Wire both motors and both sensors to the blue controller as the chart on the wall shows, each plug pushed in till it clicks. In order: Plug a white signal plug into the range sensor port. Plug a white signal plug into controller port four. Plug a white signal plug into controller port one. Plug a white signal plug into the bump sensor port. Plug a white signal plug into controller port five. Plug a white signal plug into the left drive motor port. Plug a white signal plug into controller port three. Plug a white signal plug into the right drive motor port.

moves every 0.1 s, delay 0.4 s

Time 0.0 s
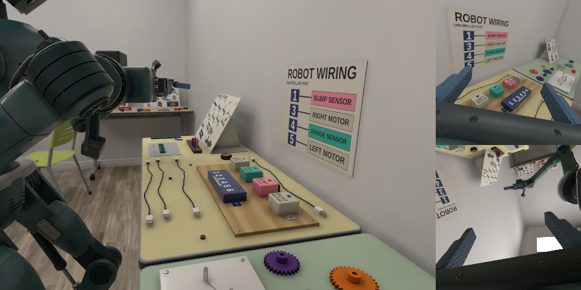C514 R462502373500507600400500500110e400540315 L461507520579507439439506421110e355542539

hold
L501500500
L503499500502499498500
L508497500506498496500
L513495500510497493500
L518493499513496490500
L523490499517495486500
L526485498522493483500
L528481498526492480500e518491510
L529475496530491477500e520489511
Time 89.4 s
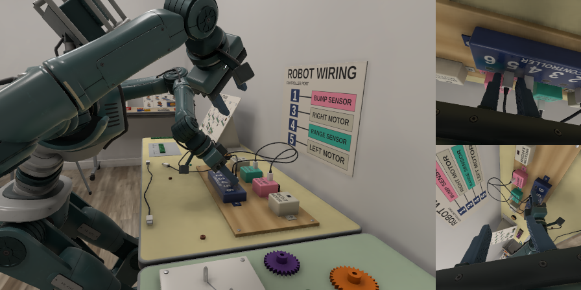C514 R507509393534561571444574463056e434514321 L511574444564576515477501597024e463501503

R500501501 L477469497500500500532
R499503505500500501500 L474461501499499499500
R498506512501499503500 L474458505496498499500
R497510524501498505500 L477461512491495497500
R495514534502496507500 L481465517486493496500
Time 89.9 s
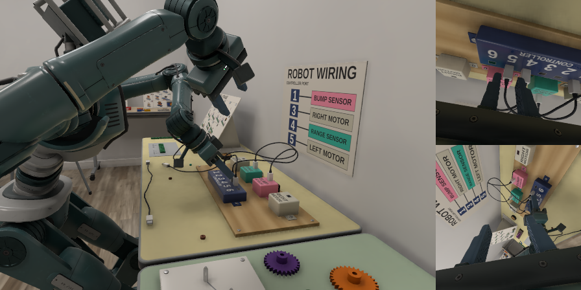C514 R507509394534561571444574463056e434514321 L504565443564576514477501597027e462495504

R492518544502495508500 L483469523483493495500
R490520549502495509500 L485471528483493496500
R487520553502495510500 L485472533483492497500
R485519553502495511500e530492515 L485473537483492497500
R484518552501495511500e532490517 L486476541483493498500
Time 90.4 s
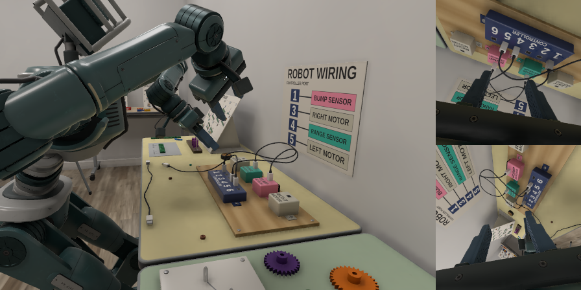C514 R505515408524562575439570462056e440513323 L493546450567574506470520593056e457484519

R483517551500495510500 L486477544482494499500
R481519552499495510500 L487479547483494500500
R481518551499496510500 L487481547484494500500
R480517549499496510500 L489482547484494501500
R478518549499495510500e534495534 L489483549484495502500
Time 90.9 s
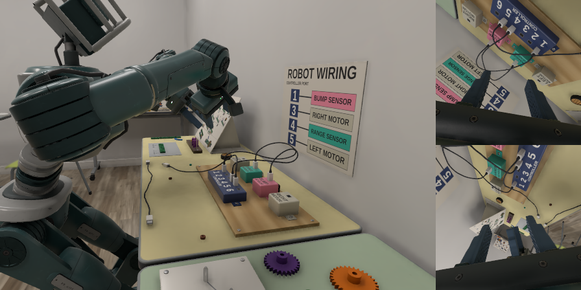C514 R499524433507563577431559458056e453509329 L486533468570571494461546580056e448483542

R477519549498495510500e533494538 L489484550485495502500
R477519548497496510500e532497543 L489485550486495502500
R476521547497495510500e530500547 L488487550486495503500
R476521546497495509500e526501548 L487489550486496503500
R476523544496496509500e522502548 L487489550486496504500
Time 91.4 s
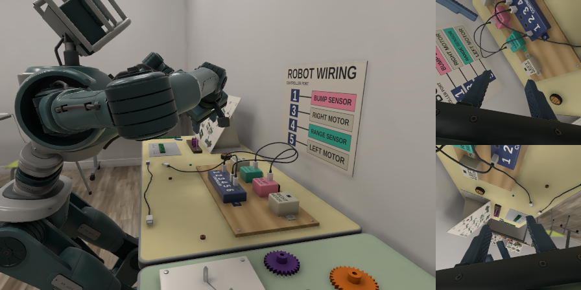C514 R487535462486565575425543449056e476506349 L479522495571568479452568556056e415495577

R475525543495496509500 L488489550486496504500
R474527541495495509500 L488489550487496505500
R474529540495495509500 L488490550487497505500
R474533537494495508500 L489490550487497505500
R475535534493496508500 L490491548488497505500
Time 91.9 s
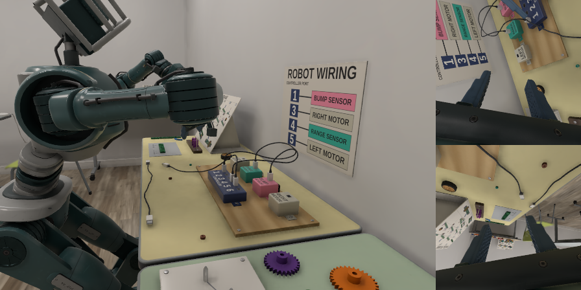C514 R474547487468566568424525440056e490507375 L473515522569565467444576533056e382508585

R478533528494496507500 L491493542490497505500
R482530521495497505500 L492494534492497505500
R488523514496498503500 L494496524494498504500
R493515508497499502500 L497497515496499502500
R497507503499499501500 L499499507
